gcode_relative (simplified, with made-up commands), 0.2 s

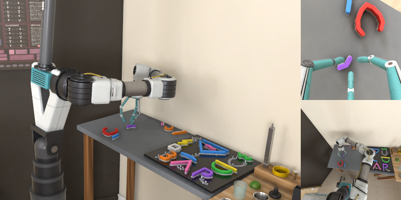R 537 39 40, -16 10 -98, 14 99 8, 36, tips 0 -25 199, 21 12 200, -21 12 200. Base. Camera -766 -1399 833, 67 66 -32, 71 -70 5

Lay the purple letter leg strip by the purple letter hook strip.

G91 G1 X0.1 Y-1.2 Z-1.0 A0.0 B0.0 C0.0 S37.0
